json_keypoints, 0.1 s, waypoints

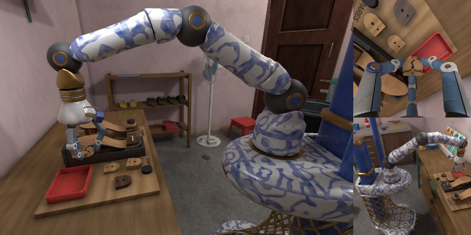R 646 90 106, 0 0 -100, 85 53 0, 39, tips 0 -27 145, 25 14 146, -24 13 145. Base. Camera 365 540 375, 3 -94 -35, -100 -3 -1
{"arm": {"points": [647.0, 90.0, 226.0, 621.3, 74.5, 106.1, 671.5, 106.0, 105.9], "thumb": [0.0, -27.0, 145.4], "index": [25.3, 14.3, 145.6], "middle": [-23.5, 13.1, 145.3]}, "base": [0.0, 0.0, 0.000]}

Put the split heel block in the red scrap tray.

{"arm": {"points": [677.7, 138.7, 199.8, 656.9, 133.0, 79.7, 699.5, 145.9, 79.9], "thumb": [0.0, -13.0, 139.5], "index": [6.3, 3.3, 136.6], "middle": [-4.5, 3.0, 136.3]}, "base": [0.3, -0.3, 0.000]}
